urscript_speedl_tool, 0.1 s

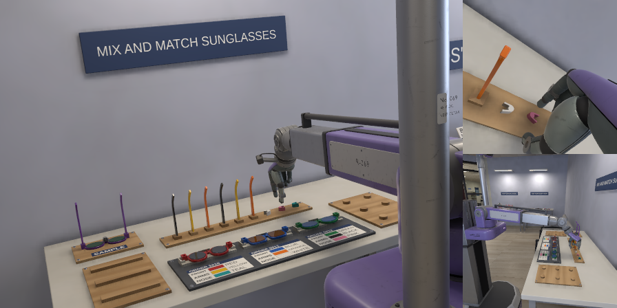R 99 474 1416, 0 100 -1, -19 1 98, 23, tips 15 18 122, 15 76 123, 6 37 87, -8 31 78, -18 32 70. Base. Camera 534, -2 22 97, 99 10 0

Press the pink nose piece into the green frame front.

speedl(in_tool([-0.037, 0.068, 0.089, 0.00, 0.00, 0.00]), a=5)
rq_move(211)
set_thumb([0.000, 0.024, 0.000])
set_index([0.000, 0.000, 0.000])
set_middle([0.000, 0.000, 0.000])
set_ring([0.000, 0.000, 0.000])
set_little([0.000, 0.000, 0.000])
set_base([0.000, 0.000, 0.00])
